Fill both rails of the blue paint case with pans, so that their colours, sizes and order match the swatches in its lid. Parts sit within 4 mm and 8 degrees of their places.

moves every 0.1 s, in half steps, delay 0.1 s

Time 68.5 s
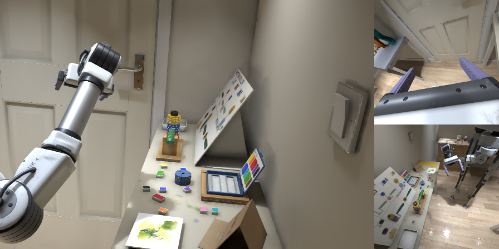C518 R432560486457550575590525535110e433586376

hold
Re500482485
Re498452463
R500500500e498428453
Re493422450
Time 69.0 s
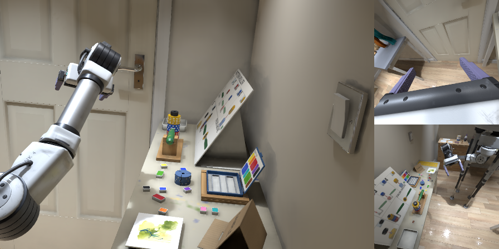C518 R432560486457551575590525535110e433581372

R500500500e493418458
Re490420461
R500500500e490418472
Re490418472
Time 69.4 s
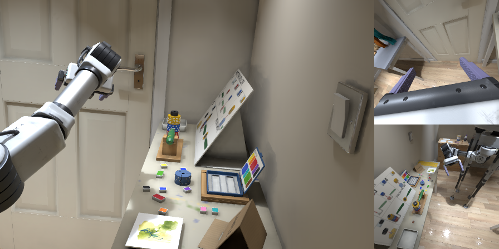C518 R432560486457551575590525535110e431564363

R498500501e487418481
Re486420487
Re485420492
Re484430496
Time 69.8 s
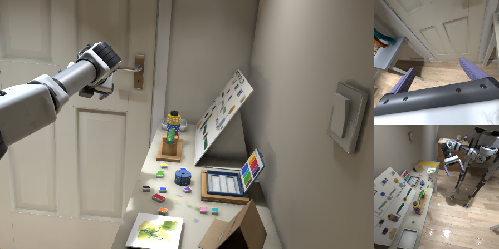C518 R431560486457551575590525535110e428546358

hold
Re496484499
hold
hold
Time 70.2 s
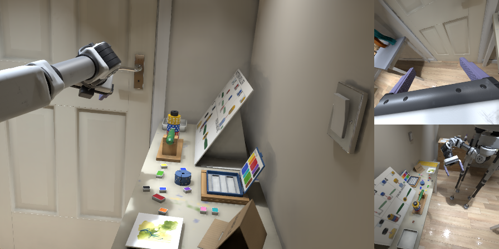C518 R432560486457551575590525535110e426537357

hold
B501501498
B508504488
B520510473
B532516457
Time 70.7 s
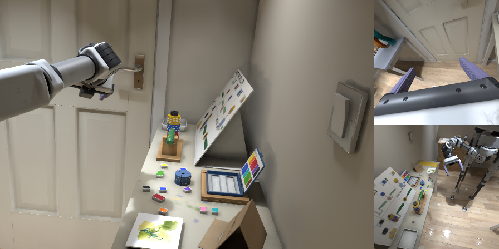C518 R433559485458550576591525534110e426536357

B541520445
B546521437
B548522435
B545521439
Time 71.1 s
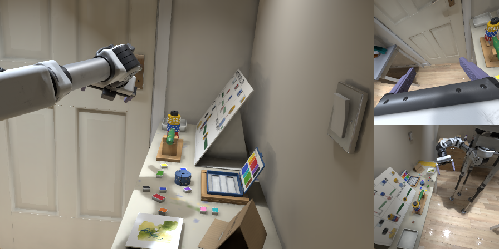C518 R452560486470551581595525519110e426536361

B539518447
B529514459
B518509475
hold
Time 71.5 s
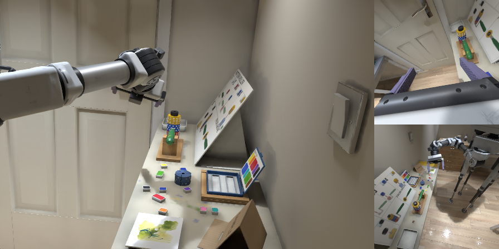C518 R473560484484551585597525503110e426536364

hold
hold
hold
hold
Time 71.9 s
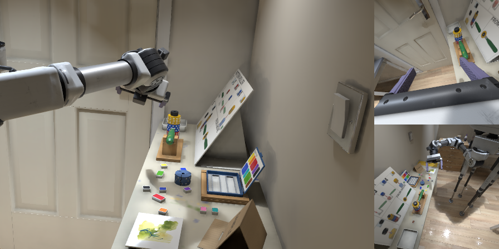C518 R475560483485550585597525502110e426536364

hold
hold
R507512502497498497460
R516524504492496494460
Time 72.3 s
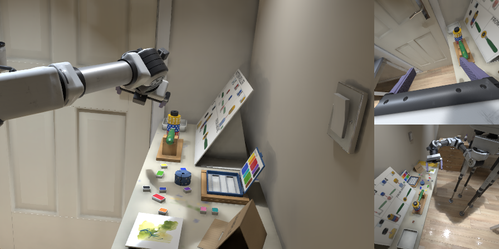C518 R475560483485551585597525502110e426536364

R526540505485494490460
R535554505477492485500
R539562506474490482460
R539564508472488483460
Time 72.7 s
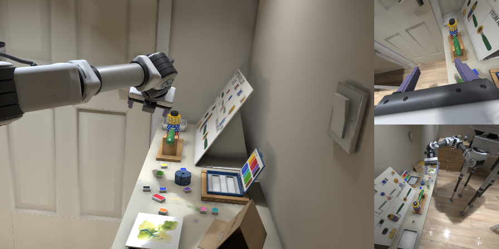C518 R481570484486562577598517505079e432534368

R539564508472486483460
R539564508473486485500
R536566511473486485500e545470550
R530568513473486485500
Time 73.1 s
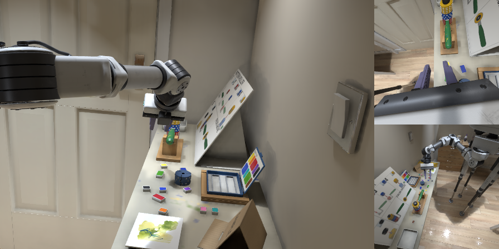C518 R489584486486578561599507513032e442529378

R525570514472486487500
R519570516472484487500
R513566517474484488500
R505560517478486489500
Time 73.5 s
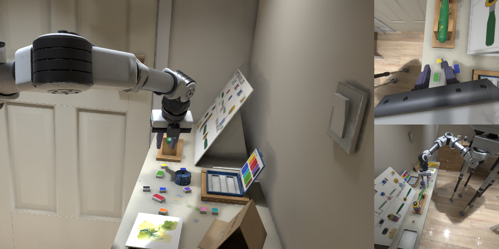C518 R494599489488590542597501525032e452524390

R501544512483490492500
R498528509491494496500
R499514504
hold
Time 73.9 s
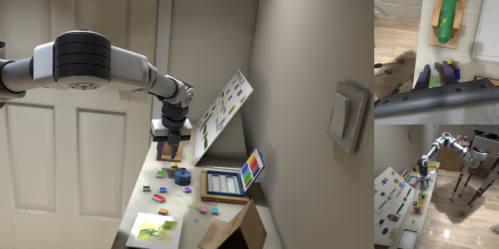C518 R494608492490594532595500531032e458524399

hold
hold
hold
R513500503
R531500506500502500500
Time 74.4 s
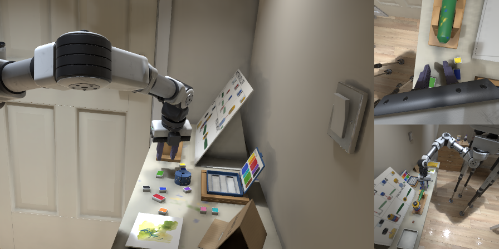C518 R495608492490594532595500531032e458524399

R549500512
R559500513500502500500
R551500511502502499500
R535500505
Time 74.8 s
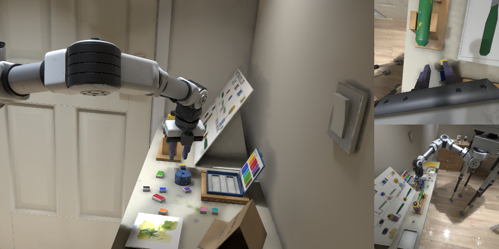C518 R505608494490594532596500529032e462527403

hold
R504500501500500500500
hold
hold
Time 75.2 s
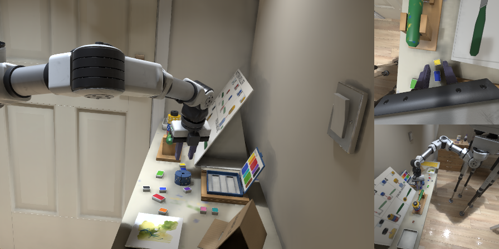C518 R508608494490594533596500529032e463529405

hold
R499510504
R500522508500500500496
R499526511
R499524511
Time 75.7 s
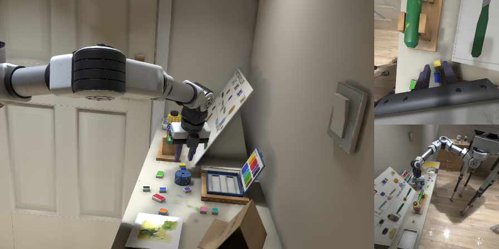C518 R508610495490594533596500529032e464530406

R498518507
R499514504
hold
hold
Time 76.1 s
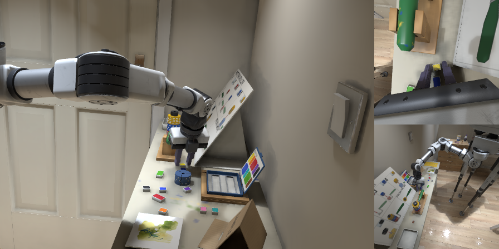C518 R508615497490594533596500529028e465533407

R500498500500500500472
hold
hold
hold
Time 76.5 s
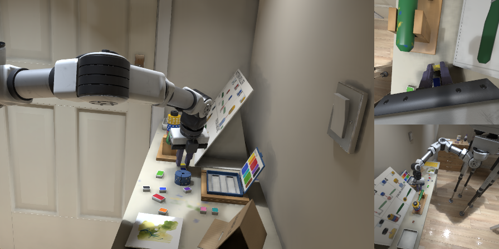C518 R508615497490594533596500529018e465533407

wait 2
R502486499
R505470497499502498500
R525458485501510498500
R550454472503516495500
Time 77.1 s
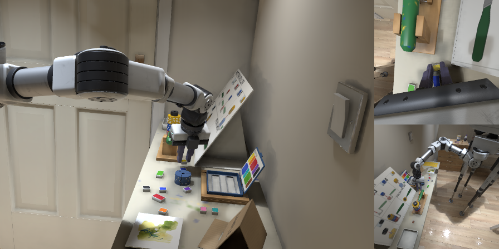C518 R509610496491594533596499528018e464531407

R572466460503520495500e492484492
R583484455502522493500e497496497
R589496453500524494500
R590502451500524492500
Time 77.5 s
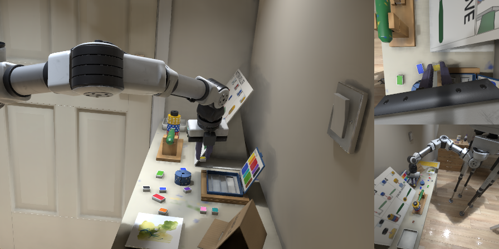C518 R525604487500594535599495513018e463528405

R583504455500520492500
R572508460500518494500
R551510474499514496500
R529512484499508496500
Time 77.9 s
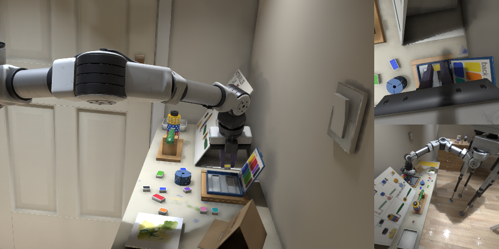C518 R542606478509593534600491498018e464532406

R512508492
hold
hold
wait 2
R497510495
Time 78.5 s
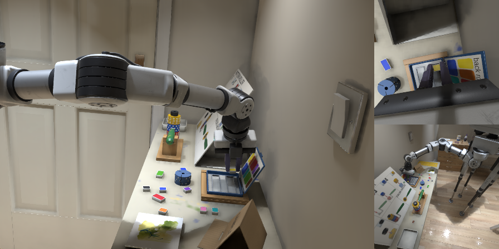C518 R544607477511593534599489496018e465533407

R493520489500502500500
R495520491
R498512499
R494506502
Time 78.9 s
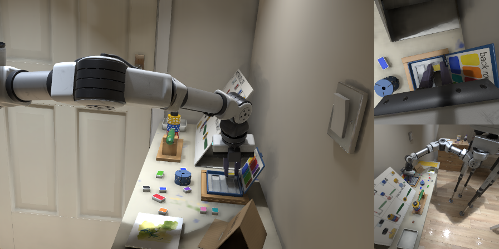C518 R543610475512593534599489495018e464534405

R492504502
R497502503499500504500
R501504504500500508500
R501504504500500508500
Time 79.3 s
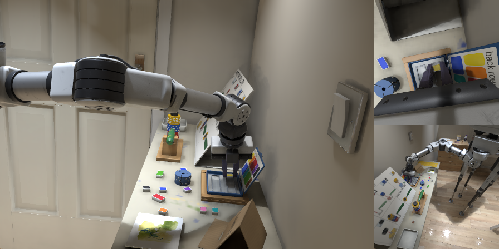C518 R542611475511594533599490495018e465535406

R501504502500500506500
hold
hold
R500500500500500500515
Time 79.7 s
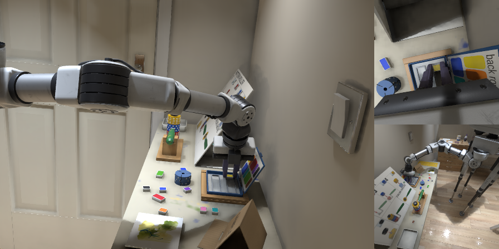C518 R543612476506594533600495495018e466536408

R500500500500500500504
hold
hold
hold
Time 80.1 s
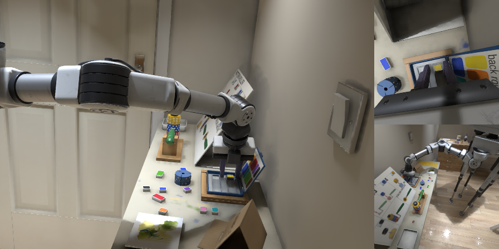C518 R542612476506594533600495495033e466536408

hold
R500498500
R500484500
R497468495500502500500
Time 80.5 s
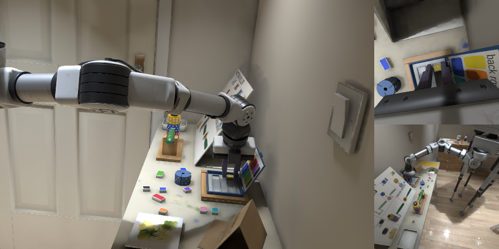C518 R543611476506594533600495495022e466536408

R476462473500508500500
R452466447501514502510
R437476428501516504500
R429490422499518504500e436454426
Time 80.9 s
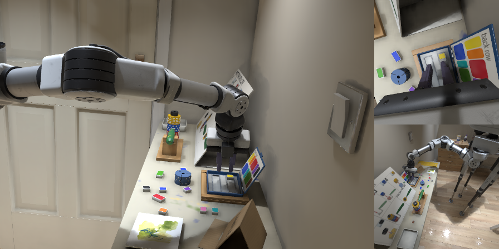C518 R536604468508594533599496488022e461530401

R427500420499520504500e433460429
R427502420499520504500e430484426
R429502420501518504500e425506421
R431502419501516504500e421514424
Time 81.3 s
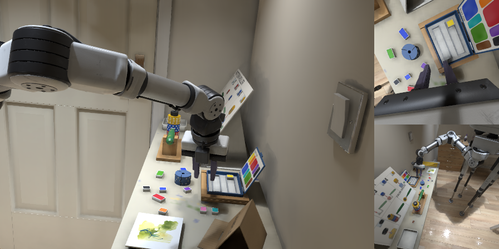C518 R520603451511594531596498474032e446522384

R429500420499512504500e418504435
R429502422499506502500e417494446
R433508427501502502500e420494455
R441516435e430500463
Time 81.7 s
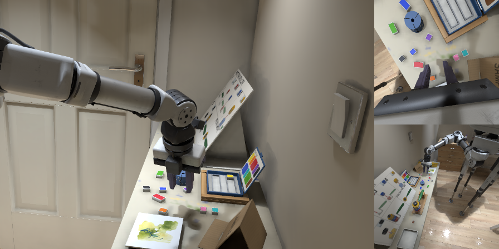C518 R504603434512595531594499466032e428523370

R460522459e456506477
R481522482e482510488
R493516496
hold
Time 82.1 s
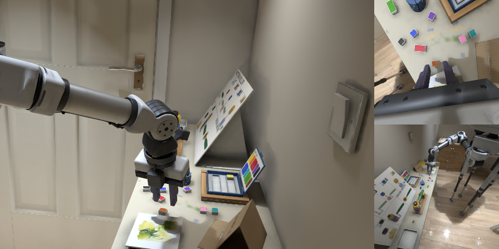C518 R497608427511594531594500466032e418524364

hold
hold
hold
R499512502500502500500
R496522507500502500496
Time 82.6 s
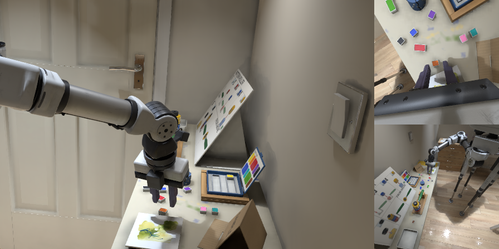C518 R497608427511594531594500466032e418524364

R496526509500502500500
R498524509
R500518506
R501512504
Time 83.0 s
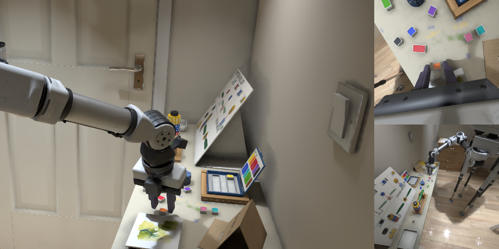C518 R496614429511594531594500465030e419526364

hold
R500502500
R500500500500500500472
hold
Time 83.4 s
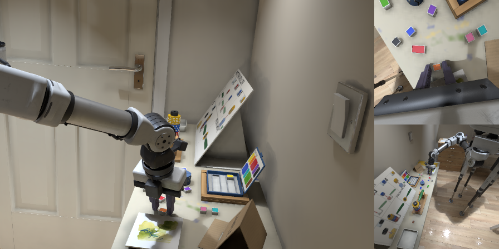C518 R496615429511594531594500465021e420526364

hold
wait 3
R500486500
R505470503
R524456520499494498500
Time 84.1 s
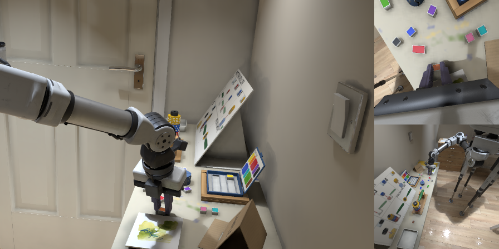C518 R496614429511594531594500465018e420526364

R544454540499488496500
R561468556499488496500
R569484564499488496500
R575494569498486494500
